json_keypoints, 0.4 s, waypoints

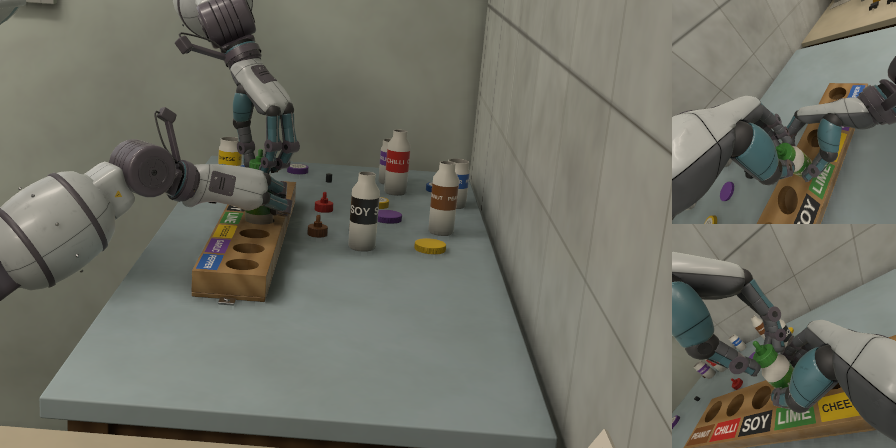R 613 190 80, 9 88 -47, 99 -10 0, 40, tips 22 26 153, 34 86 154, 9 88 154. L 611 193 148, -1 2 -100, -89 46 2, 26, tips 21 -34 153, 34 -80 155, 9 -80 154. Base. Camera 1040 -1432 554, -17 94 -29, 98 20 7
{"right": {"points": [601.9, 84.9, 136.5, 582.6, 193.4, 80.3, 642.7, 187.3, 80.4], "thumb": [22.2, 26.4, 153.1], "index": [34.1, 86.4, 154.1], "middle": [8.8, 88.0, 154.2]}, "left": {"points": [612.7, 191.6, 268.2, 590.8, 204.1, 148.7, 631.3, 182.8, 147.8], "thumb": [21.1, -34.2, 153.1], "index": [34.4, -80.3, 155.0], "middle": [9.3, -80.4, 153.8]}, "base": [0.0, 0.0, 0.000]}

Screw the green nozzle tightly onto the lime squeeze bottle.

{"right": {"points": [601.7, 85.1, 136.7, 589.8, 192.8, 80.5, 634.9, 188.3, 80.5], "thumb": [23.2, 49.4, 148.1], "index": [32.9, 76.4, 151.6], "middle": [8.8, 75.0, 150.3]}, "left": {"points": [613.4, 191.6, 269.2, 603.9, 206.0, 149.4, 620.3, 179.6, 149.0], "thumb": [24.1, -61.4, 144.4], "index": [31.8, -64.7, 150.0], "middle": [8.2, -69.4, 149.9]}, "base": [0.0, 0.1, 0.000]}
